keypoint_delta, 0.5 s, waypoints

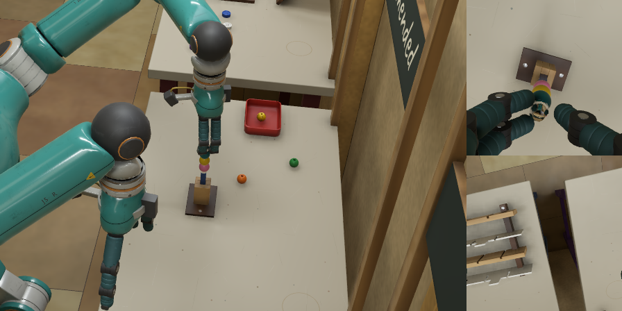R -88 843 714, 0 100 0, 22 0 98, 126, tips 0 -75 146, 12 74 147, -12 74 147. L 23 986 1142, 1 100 0, -17 0 99, 16, tips 0 17 146, 12 -16 147, -12 -16 146. Base. Camera 1150, 5 66 75, 100 -8 0

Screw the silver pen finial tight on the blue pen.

R500500500 L500500500502500484497500515t500494500i500506500m500505500 B500500500
